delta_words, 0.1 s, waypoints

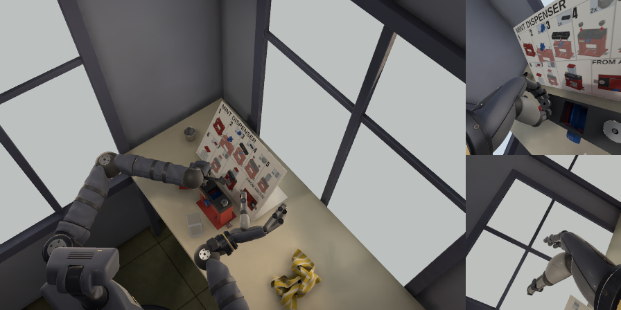R 85 1133 567, 31 -23 92, 95 0 -32, 96, tips 15 -12 123, 21 106 124, 4 106 125, -13 107 122, -28 104 102. L -110 1514 851, 0 100 0, -13 0 -99, 19, tips 15 -31 124, 24 -65 125, 6 -64 125, -10 -41 62, -21 -39 56. Base. Camera 1686, 0 84 54, 100 0 0

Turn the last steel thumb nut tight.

R right 0 tipaway 0 L right 0 tipnear 1 cw 7 close 14t502488497i499506499m500505498r500500497l500500498 B500500500
